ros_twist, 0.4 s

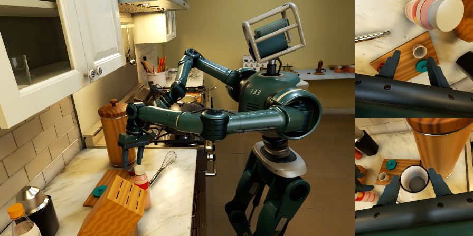R 574 -87 1156, 80 8 -60, 4 -100 -7, 57. L 636 116 1066, 20 14 -97, 80 55 25, 53. Base. Camera 549 923 1565, -11 -92 -38, -99 15 -6

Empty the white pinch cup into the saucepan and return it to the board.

right_twist: {linear: {x: 0.060, y: 0.112, z: -0.096}, angular: {x: 0.05, y: 0.01, z: 0.16}}
right_gripper: {position: 0.052}
left_twist: {linear: {x: -0.053, y: 0.000, z: 0.026}, angular: {x: -0.24, y: 0.43, z: -1.21}}
left_gripper: {position: 0.053}
cmd_vel: {linear: {x: 0.000, y: 0.000}, angular: {z: 0.000}}
